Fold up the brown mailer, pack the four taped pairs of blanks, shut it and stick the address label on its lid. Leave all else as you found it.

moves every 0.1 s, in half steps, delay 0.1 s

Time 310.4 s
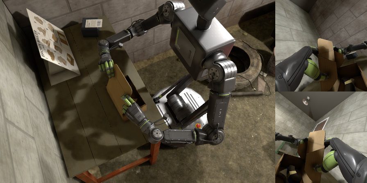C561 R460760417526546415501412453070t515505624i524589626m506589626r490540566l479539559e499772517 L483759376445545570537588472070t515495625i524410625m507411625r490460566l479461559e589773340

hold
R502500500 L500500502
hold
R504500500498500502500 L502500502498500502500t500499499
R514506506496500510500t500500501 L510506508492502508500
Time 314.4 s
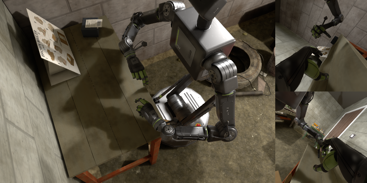C561 R501769415523582448533443425070t515504624i524589625m506589626r490540566l479539559e496763527 L497786381434563542523570432070t515495625i524411626m507411625r490460566l479461559e606775344

hold
hold
hold
hold
hold
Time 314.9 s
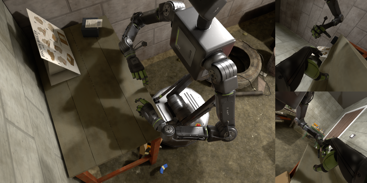C561 R501769415523582448533443425070t515504624i524589625m506589626r490540566l479539559e496763527 L497786381434563542523570432070t515495625i524411626m507411625r490460566l479461559e606775344

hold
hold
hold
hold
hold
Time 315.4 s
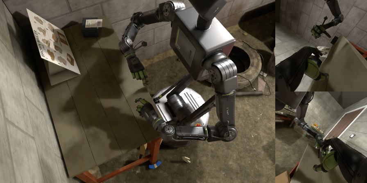C561 R501769415523582448533443425070t515504624i524589625m506589626r490540566l479539559e496763527 L497786381434563542523570432070t515495625i524411626m507411625r490460566l479461559e606775344

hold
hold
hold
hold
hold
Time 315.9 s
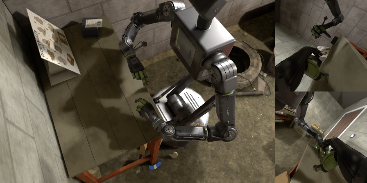C561 R501769415523582448533443425070t515504624i524589625m506589626r490540566l479539559e496763527 L497786381434563542523570432070t515495625i524411626m507411625r490460566l479461559e606775344

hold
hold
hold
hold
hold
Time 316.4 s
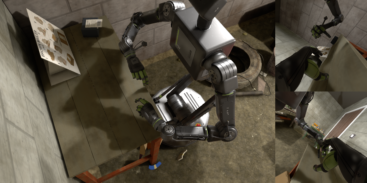C561 R501769415523582448533443425070t515504624i524589625m506589626r490540566l479539559e496763527 L497786381434563542523570432070t515495625i524411626m507411625r490460566l479461559e606775344

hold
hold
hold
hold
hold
